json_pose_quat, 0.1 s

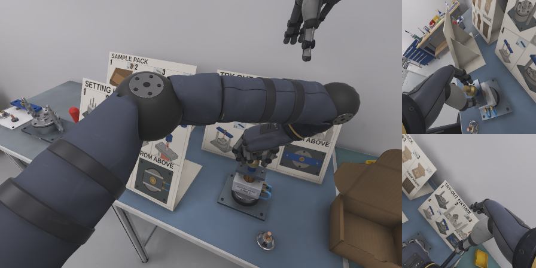R 586 -172 411, 0 0 -100, 100 0 0, 96, tips 15 -12 123, 21 106 124, 4 106 125, -13 107 122, -28 104 102. L 486 -109 161, 1 0 -100, -25 -97 0, 35, tips 14 -21 125, 24 -71 126, 6 -71 126, -10 -41 58, -22 -42 52. Base. Camera 135 5 532, 77 5 -64, 6 -100 0
{"right": {"position": [0.586, -0.172, 0.411], "rotation": [0.000, -0.707, -0.707, 0.000], "gripper": 0.096, "thumb": [0.015, -0.012, 0.123], "index": [0.021, 0.106, 0.124], "middle": [0.004, 0.106, 0.125], "ring": [-0.013, 0.107, 0.122], "little": [-0.028, 0.104, 0.102]}, "left": {"position": [0.486, -0.109, 0.161], "rotation": [0.000, -0.992, 0.128, -0.003], "gripper": 0.035, "thumb": [0.014, -0.021, 0.125], "index": [0.024, -0.071, 0.126], "middle": [0.006, -0.071, 0.126], "ring": [-0.010, -0.041, 0.058], "little": [-0.022, -0.042, 0.052]}, "base": [0.000, 0.000, 0.000]}

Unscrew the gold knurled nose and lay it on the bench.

{"left": {"rotation": [0.000, -0.989, 0.148, -0.001], "gripper": 0.036, "thumb": [0.015, -0.021, 0.125], "index": [0.024, -0.072, 0.126], "middle": [0.006, -0.072, 0.126], "ring": [-0.010, -0.041, 0.062], "little": [-0.021, -0.040, 0.056]}}
